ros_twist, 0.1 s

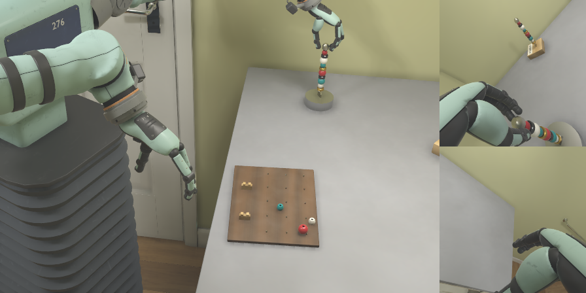R 482 -145 309, 0 0 -100, 100 0 0, 81, tips 13 -10 103, 18 89 104, 3 90 105. L 403 642 184, -1 0 -100, -91 -42 0, 21, tips 13 -22 105, 20 -56 105, 5 -56 105. Base. Camera 924 -671 875, -44 67 -60, 84 55 0

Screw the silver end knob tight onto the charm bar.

right_twist: {linear: {x: 0.000, y: 0.000, z: 0.000}, angular: {x: 0.00, y: 0.00, z: 0.00}}
right_gripper: {position: 0.081}
right_thumb: {thumb_x: 0.000, thumb_y: 0.000, thumb_z: 0.000}
right_index: {index_x: 0.000, index_y: 0.000, index_z: 0.000}
right_middle: {middle_x: 0.000, middle_y: 0.000, middle_z: 0.000}
left_twist: {linear: {x: 0.000, y: 0.000, z: 0.000}, angular: {x: 0.00, y: 0.03, z: 2.04}}
left_gripper: {position: 0.022}
left_thumb: {thumb_x: 0.000, thumb_y: 0.000, thumb_z: 0.000}
left_index: {index_x: 0.000, index_y: 0.000, index_z: 0.000}
left_middle: {middle_x: 0.000, middle_y: 0.000, middle_z: 0.000}
cmd_vel: {linear: {x: 0.000, y: 0.000}, angular: {z: 0.00}}
